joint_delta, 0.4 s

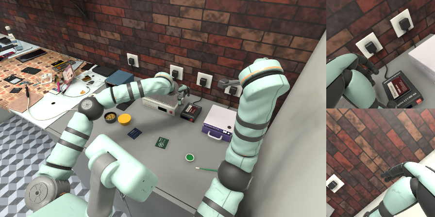R joints 133 38 4 74 136 143 130, 684 -232 1172, 50 0 -86, 86 0 50, 81, tips 13 -10 103, 18 89 104, 3 90 105. L joints 145 44 -95 60 110 -64 74, 796 18 907, 12 -28 -95, -99 1 -13, 38, tips 12 -5 95, 12 -74 96, 5 -37 62. Torso joints 7. Camera 156 -223 1488, 63 36 -68, 49 -87 -1

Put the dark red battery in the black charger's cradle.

done
